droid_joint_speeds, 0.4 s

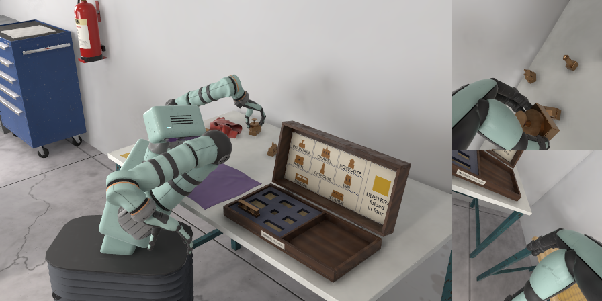R joints 152 21 64 139 6 141 -7, 258 -388 186, 0 0 -100, 100 0 0, 81, tips 13 -10 103, 18 89 104, 3 90 105. L joints 142 130 -91 120 118 -108 78, 433 489 156, 1 1 -100, -89 -45 -1, 38, tips 12 -12 105, 17 -62 105, 3 -63 105. Torso joints 89. Base. Camera 520 -1407 953, -10 90 -43, 99 10 -3

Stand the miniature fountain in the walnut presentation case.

[0.00, 0.00, 0.00, 0.00, 0.00, 0.00, 0.00, 0.00, 0.000, 0.000, 0.000, 0.000, 0.000, 0.000, 0.000, 0.000, 0.000, -0.06, -0.20, 0.30, 0.40, 0.33, -0.18, 0.56, 0.71, 0.000, 0.000, 0.000, 0.000, 0.000, 0.000, 0.000, 0.000, 0.000, 0.001, 0.000, 0.000, 0.000]
